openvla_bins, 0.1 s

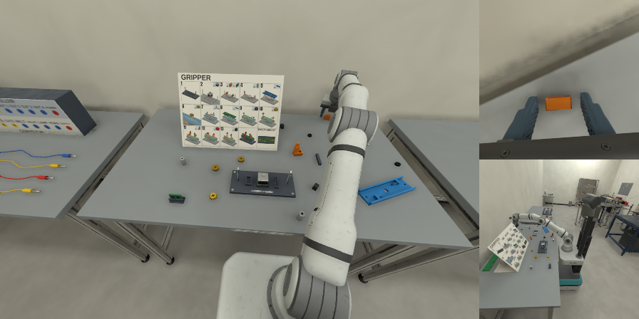R 465 -231 900, 13 42 90, 91 31 -28, 51. Base. Camera 524, 0 -68 -73

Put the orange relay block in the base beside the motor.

128 128 128 128 128 128 41 128 128 128
